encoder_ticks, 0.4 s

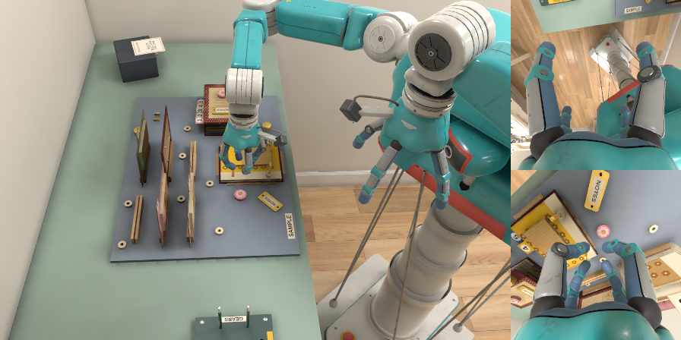R joints 23 80 -25 126 80 -89 68, 343 -387 106, 3 2 -100, 93 -37 2, 29, tips 0 -21 123, 21 0 123, 0 21 123, -21 0 123. L joints 117 25 -64 83 -64 103 -1, 353 -35 397, 0 0 -100, 0 -100 0, 126, tips 0 73 123, 73 0 123, 0 -73 123, -73 0 123. Torso joints 445. Base. Camera 802 144 883, -45 -48 -75, -75 66 3
2311,2957,1763,3482,2962,1031,2827,29,0,-21,123,21,0,123,0,21,123,-21,0,123,3379,2328,1324,2990,1316,3218,2036,126,0,73,123,73,0,123,0,-73,123,-73,0,123,445,0,0,2048

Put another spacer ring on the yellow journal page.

2428,2877,1677,3463,2947,963,2754,29,0,-21,123,21,0,123,0,21,123,-20,0,123,3379,2327,1324,2989,1316,3218,2036,126,0,73,123,73,0,123,0,-73,123,-73,0,123,445,0,0,2048
